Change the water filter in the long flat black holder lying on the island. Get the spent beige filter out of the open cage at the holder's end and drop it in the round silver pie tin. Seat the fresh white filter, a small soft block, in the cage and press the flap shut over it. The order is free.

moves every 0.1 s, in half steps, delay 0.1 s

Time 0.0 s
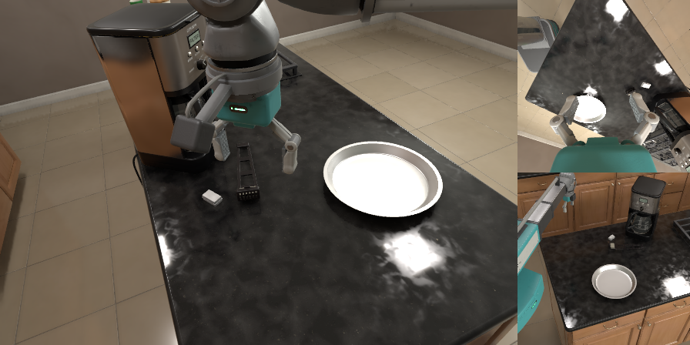C540 R493558323500600499407500538070e518509319

hold
R500502500
R500508500e500510500
R500518500e500518500
R500528500e500530500
R500538500e500538500
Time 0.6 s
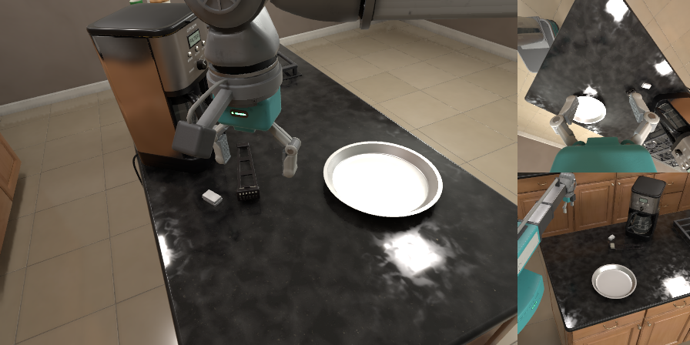C540 R493560323500600499407500538070e518511319

R500546500e500542500
R500552500e500544500
R500558500e500544500
R502558501e500544500
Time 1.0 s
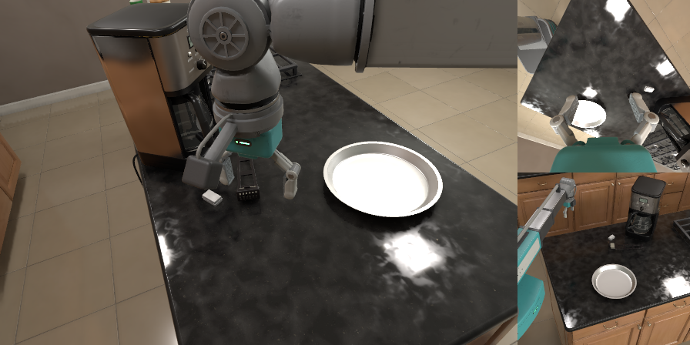C540 R493569323500600499407500538070e518520319

R502558501e500544500
R500558500e500544500
R500556500e500544500
R500556500e500544500
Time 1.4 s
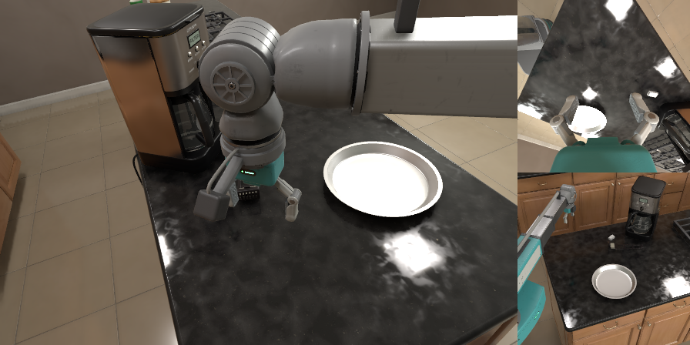C540 R493580323500600499407500538070e518532319

R499556502e500544500
R499556502e500544500
R500556500e500544500
R500558500e500544500
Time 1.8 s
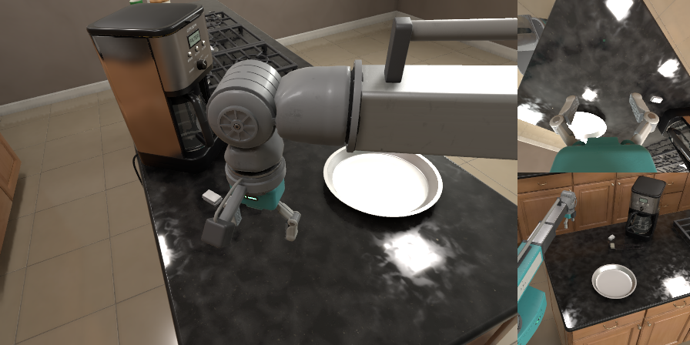C540 R493590323500600499407500538070e518542319

R500558500e500544500
R500556500e500544500
R502558501e500544500
R502556501e500544500
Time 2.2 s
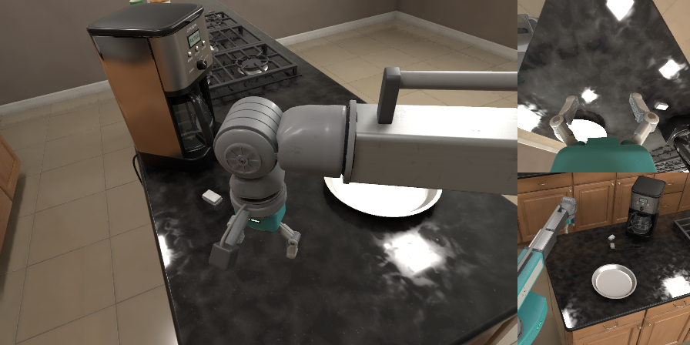C540 R493600323500600499407500538070e518552319

R500556500e500544500
R500556500e500544500
R500556500e500544500
R500556500e500544500
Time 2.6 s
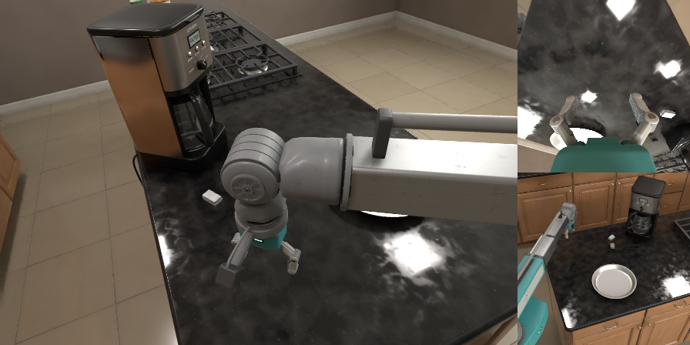C540 R493610323500600499407500538070e518562319

R500554500e500544500
R500548500e500544500
R500538500e500540500
R500524500e500526500
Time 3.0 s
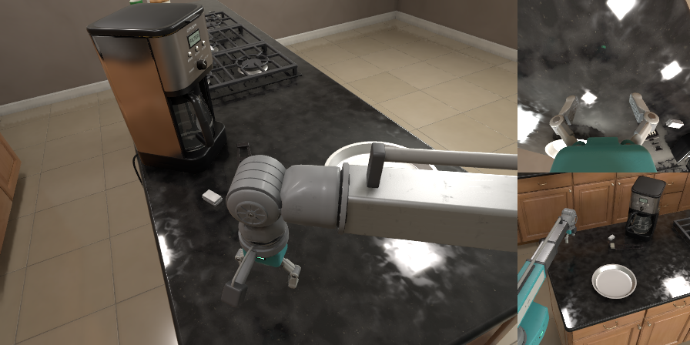C540 R493620323500600499407500538070e518572319

R500510500e500512500
hold
hold
R501500503500498500500
R499500511500484500500
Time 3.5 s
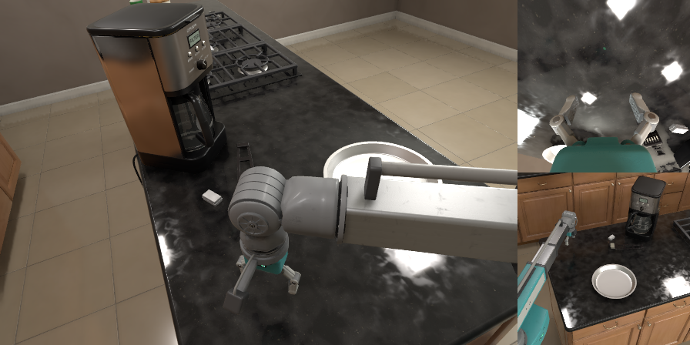C540 R493622323500600499407500538070e518573319

R497500521500466500500
R494498532500448500500
R494498541500434500500
R492500549500422500500
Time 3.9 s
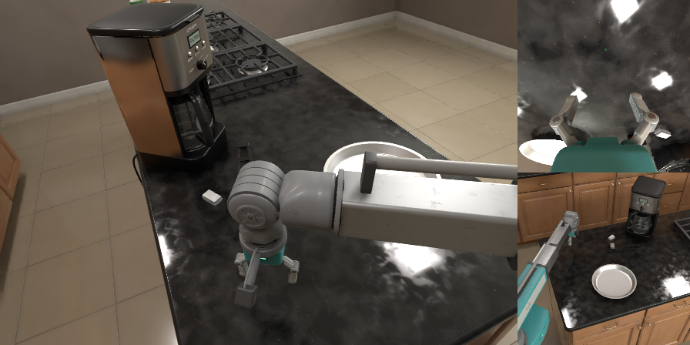C540 R492622328500600499400500509070e516573325

R491500553500416500500
R491500553500414500500
R492498551500414500500
R493498554500412500500
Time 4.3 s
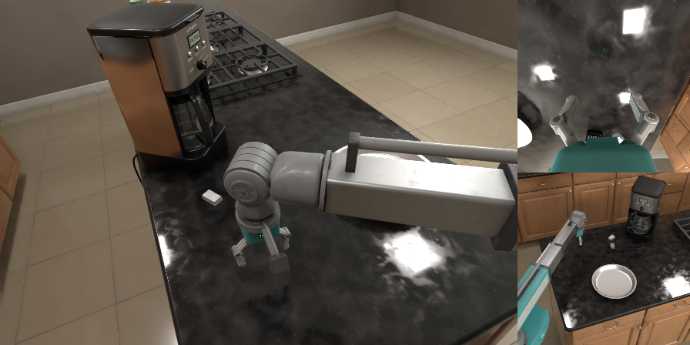C540 R490622338500600499410500456070e515573332

R491500553500412500500
R491500553502414501500
R491500553502414501500
R493500554501412498500
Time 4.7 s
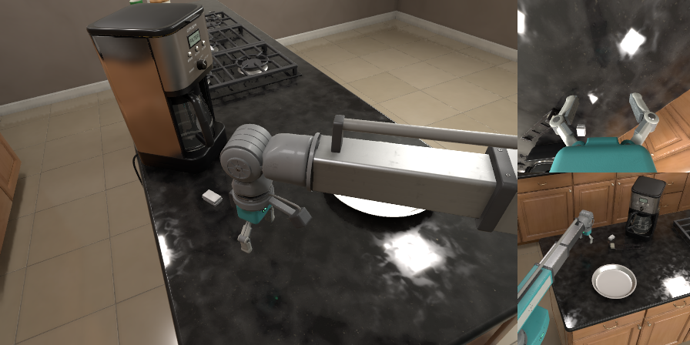C540 R488622350500600499454499411070e512573343

R493500554501414498500
R491500553500414500500
R491500553500414500500
R491500553500412500500
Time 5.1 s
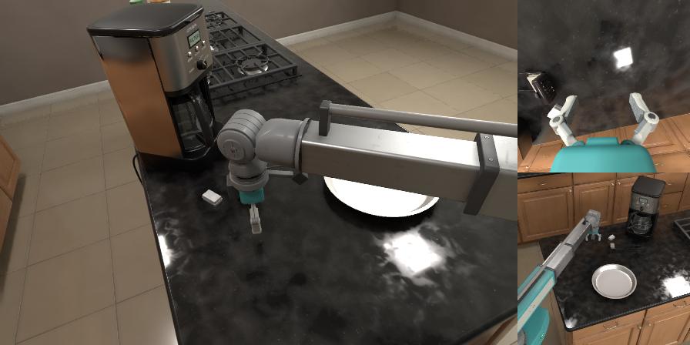C540 R486622363500600499525499403070e509573356

R492500551500412500500
R493500554500414500500
R493500554500414500500
R491500553500414500500
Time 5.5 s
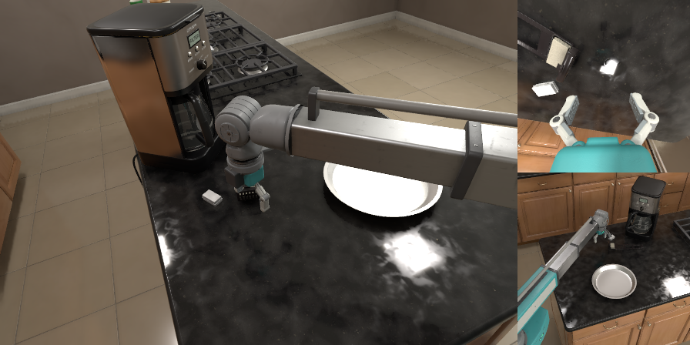C540 R484622373500600499573499432070e507573364

R491500553502414501500
R491500547502422501500
R494500537501436498500
R496500527501454498500
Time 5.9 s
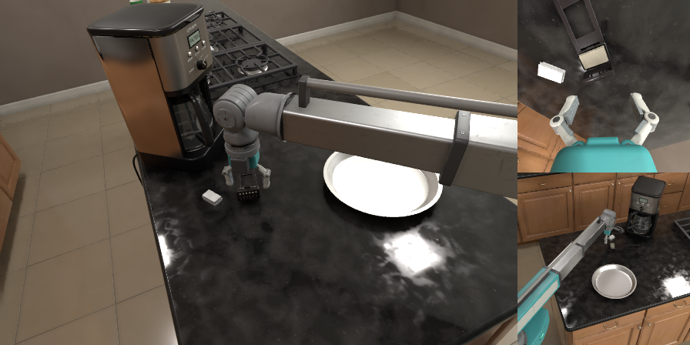C540 R482622385500600500600500493070e504573375

R497500521500468500500
R499500511500484500500
hold
hold
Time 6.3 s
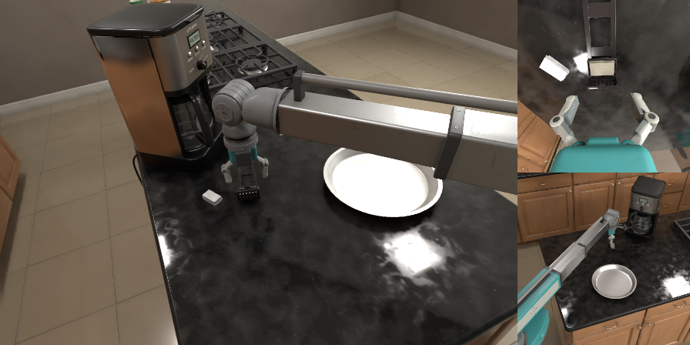C540 R481622389500600500599500513070e504573378

hold
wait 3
R498500508500502500480
R494500517500504500500
R494500522499504502500
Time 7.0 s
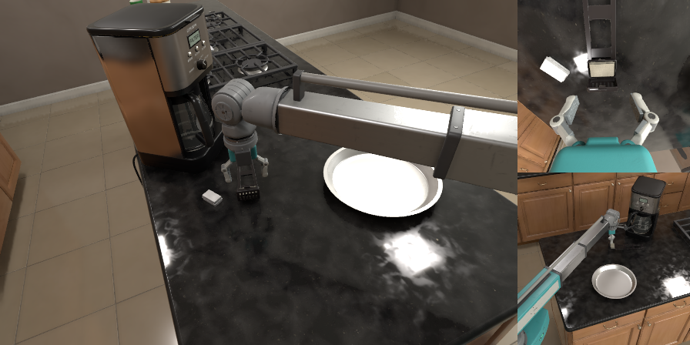C540 R481622390500600500599500512068e504573378

R495500520499504502500
R499500513500504500500
hold
R500500500
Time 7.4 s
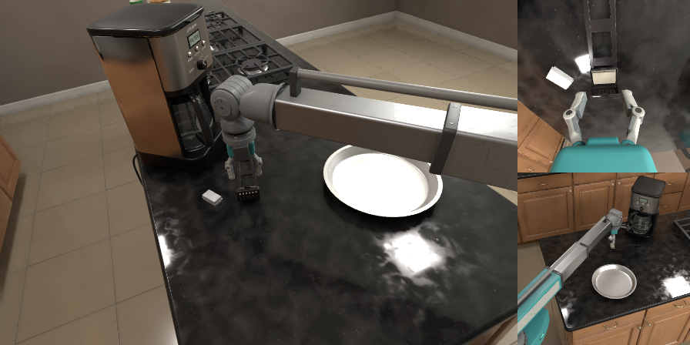C540 R480622393500600500600500509050e503573382

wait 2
R500504500
R500518500e500518500
R500534500e500534500
R500546500e500542500
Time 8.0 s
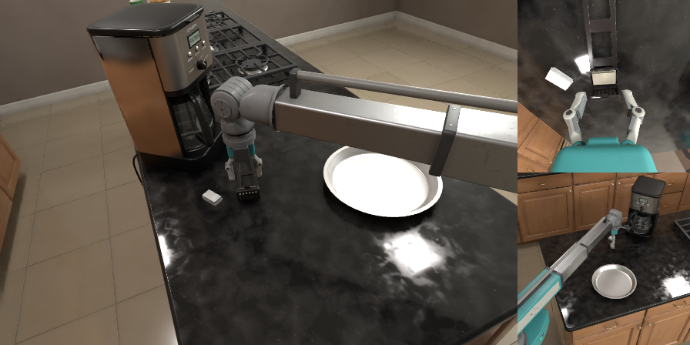C540 R480624393500600500600500509050e502575382

R500550500e500544500
R500544500e500544500
R500532500e500532500
hold
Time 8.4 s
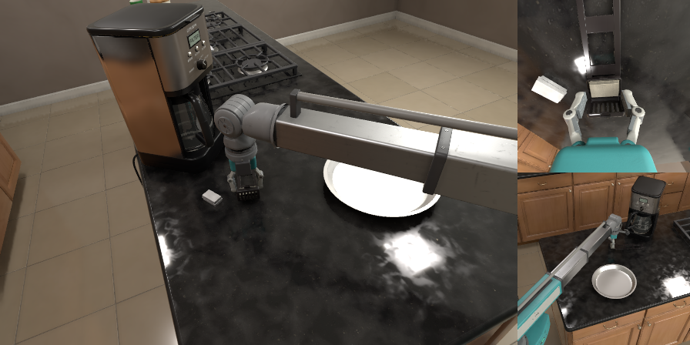C540 R480633393500600500600500509050e502584382

hold
hold
hold
R500498500500500500475
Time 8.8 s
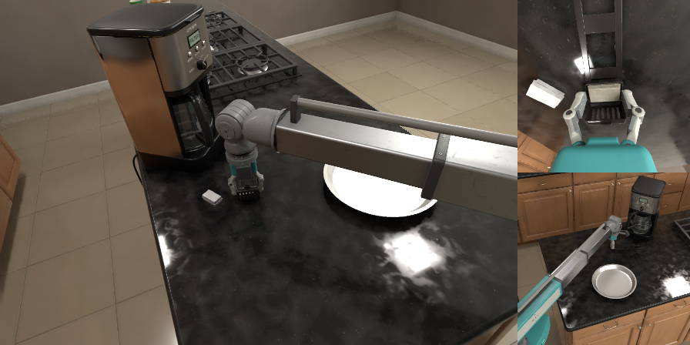C540 R480635393500600500600500509050e502586382

hold
hold
hold
hold
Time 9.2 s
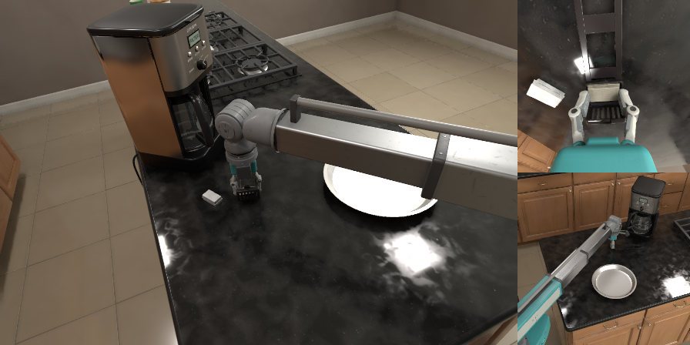C540 R480635393500600500600500509032e502586382

hold
hold
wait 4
R502488501e500488500
R502474501e500474500
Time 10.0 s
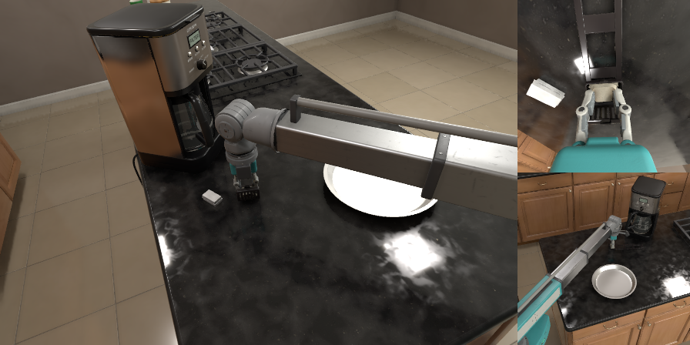C540 R480634393500600500600500509025e503585382

R500466500e500468500
R500474500e500474500
hold
hold
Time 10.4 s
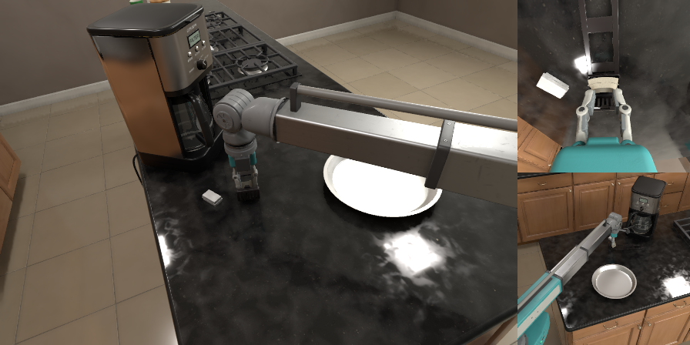C540 R480629393500600500600500509025e503580382

hold
hold
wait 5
R502500496500498500528
R503500495
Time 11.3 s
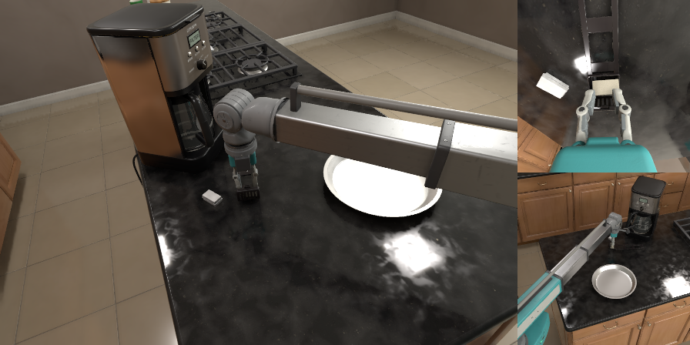C540 R480629393500600500600500509025e503580382

hold
R501500498
hold
hold
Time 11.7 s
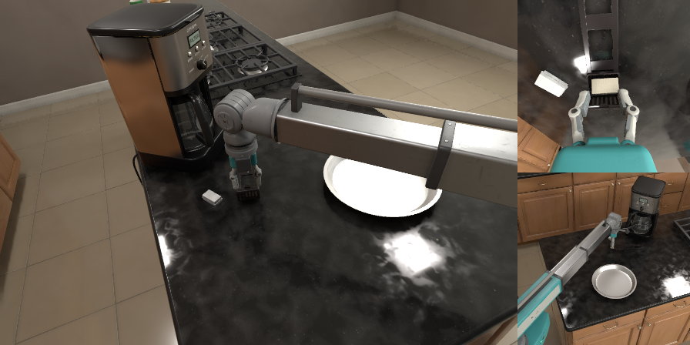C540 R480629392500600500600500510044e503580381

hold
hold
R502504501
R502516501e500516500
